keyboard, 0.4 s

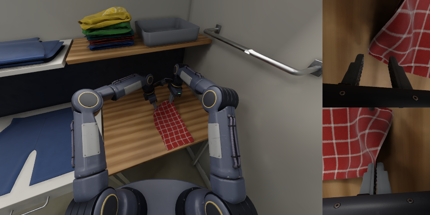R 64 549 573, -21 97 -7, -33 -1 94, 2. L -48 577 561, 18 98 6, 33 0 -94, 40. Base. Head 0 47. Camera 1382, 0 73 68, 100 0 0

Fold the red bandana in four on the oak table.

R> x1 L> d4 w1 l1 z3
